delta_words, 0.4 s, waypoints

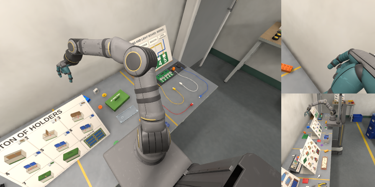R -397 480 437, -17 92 -34, -89 1 46, 43, tips 13 1 104, 12 77 105, 5 36 62. Base. Head -40 55. Camera 1551, 0 82 57, 100 0 0

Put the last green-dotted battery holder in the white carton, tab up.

R left 14 down 160 away 2 tipaway 0 close 1t500500500i500500500m500500499 B500500500
